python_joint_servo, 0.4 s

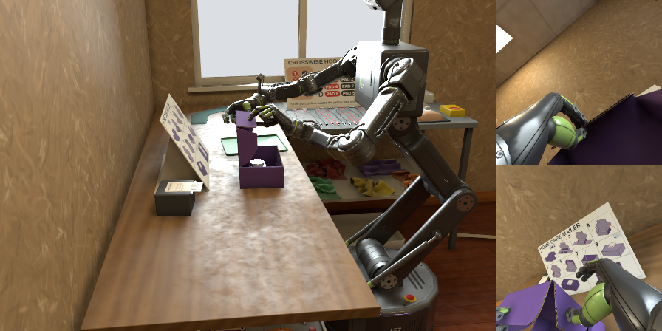R joints 45 48 -55 99 60 -20 81, 576 -98 944, 17 93 -34, 98 -19 -3, 59, tips 15 11 124, 24 85 126, 6 86 125, -10 41 66, -22 39 60. L joints 48 34 -85 111 -65 -78 101, 535 70 984, 97 -5 -23, -23 2 -97, 0, tips 15 -38 124, 23 -52 126, 8 -53 125, -10 -42 56, -22 -42 51. Torso joints 389. Base. Camera 700 1738 1447, -8 -93 -36, -100 10 -2
right.servo_j([0.782, 0.833, -0.960, 1.726, 1.046, -0.342, 1.410])
right.gripper.move(0.059)
right.move_thumb(0.015, 0.011, 0.124)
right.move_index(0.024, 0.085, 0.126)
right.move_middle(0.006, 0.086, 0.125)
right.move_ring(-0.010, 0.041, 0.066)
right.move_little(-0.022, 0.039, 0.060)
left.servo_j([0.843, 0.591, -1.491, 1.944, -1.129, -1.359, 1.755])
left.gripper.move(0.000)
left.move_thumb(0.015, -0.038, 0.124)
left.move_index(0.023, -0.052, 0.126)
left.move_middle(0.008, -0.053, 0.125)
left.move_ring(-0.010, -0.042, 0.056)
left.move_little(-0.022, -0.042, 0.051)
torso.move(0.389)
base.move(0.000, 0.000, 0.000)

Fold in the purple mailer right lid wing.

right.servo_j([0.931, 0.780, -1.147, 1.645, 1.365, -0.260, 1.154])
right.gripper.move(0.067)
right.move_thumb(0.015, 0.003, 0.124)
right.move_index(0.024, 0.085, 0.125)
right.move_ring(-0.010, 0.041, 0.065)
right.move_little(-0.021, 0.039, 0.060)
left.servo_j([0.845, 0.591, -1.490, 1.944, -1.107, -1.351, 1.748])
left.move_thumb(0.018, -0.059, 0.115)
left.move_index(0.021, -0.042, 0.122)
left.move_middle(0.006, -0.041, 0.120)
torso.move(0.387)
